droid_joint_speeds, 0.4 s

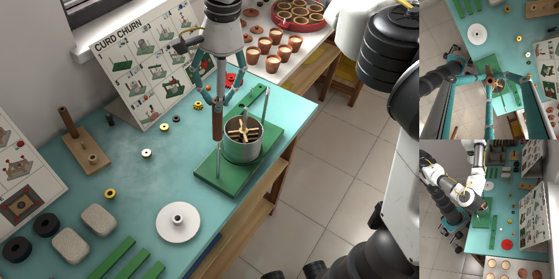R joints 83 91 -61 133 -78 105 -36, 278 -341 1098, 2 -2 -100, -19 -98 2, 17, tips 0 -14 199, 13 8 199, -13 8 199. Torso joints 392. Base. Camera 401 134 1556, -14 -63 -76, -98 22 0

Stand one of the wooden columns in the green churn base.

[-0.02, -0.05, -0.01, 0.07, -0.04, -0.01, 0.09, 0.98, 0.000, 0.000, 0.000, -0.001, -0.003, -0.001, 0.001, 0.003, 0.000, 0.000, 0.000, 0.000, 0.000]
